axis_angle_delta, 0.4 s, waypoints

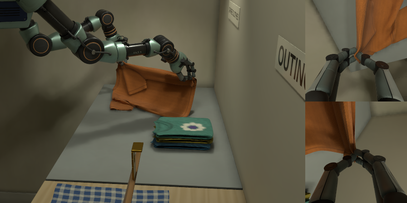R 774 -103 175, 73 23 -64, 58 29 76, 0, tips 0 -7 145, 12 4 146, -12 5 146. L 602 237 176, 39 5 -92, -82 -42 -37, 0, tips 0 9 145, 12 -6 147, -12 -6 147. Base. Camera -135 -1508 628, 43 84 -33, 89 -45 2

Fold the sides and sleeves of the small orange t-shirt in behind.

right position: 0.0 -0.1 0.0; rotation: -0.36 -0.93 -0.09 0.1; thumb: 0.0 2.5 -1.5; index: 0.0 -1.9 -1.0; middle: 0.0 -1.9 -1.1
left position: 0.0 -0.1 0.0; rotation: 0.43 -0.89 -0.14 0.4; thumb: 0.0 -2.6 -1.5; index: 0.0 2.0 -1.1; middle: 0.0 2.1 -1.2
base: 0.0 0.0 0.0
